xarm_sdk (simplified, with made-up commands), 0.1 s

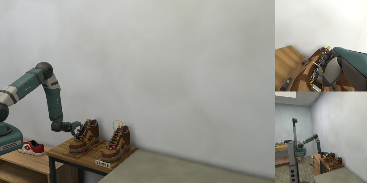R 623 86 112, 48 5 -88, 87 13 48, 4, tips 18 33 106, 18 61 108, 6 43 74. Camera -510 -1370 876, 74 62 -25, 64 -77 0
arm.set_servo_cartesian([623.5, 85.9, 111.7, 151.2, 1.2, 97.8])
arm.set_gripper_position(37)
arm.move_thumb(18.0, 33.0, 106.1)
arm.move_index(18.0, 61.2, 107.7)
arm.move_middle(6.4, 43.1, 74.3)

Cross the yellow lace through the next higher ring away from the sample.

arm.set_servo_cartesian([617.5, 86.5, 121.7, 150.2, 1.1, 97.8])
arm.set_gripper_position(39)
arm.move_thumb(19.2, 32.1, 105.7)
arm.move_index(17.9, 61.3, 107.6)
arm.move_middle(6.4, 43.2, 74.6)
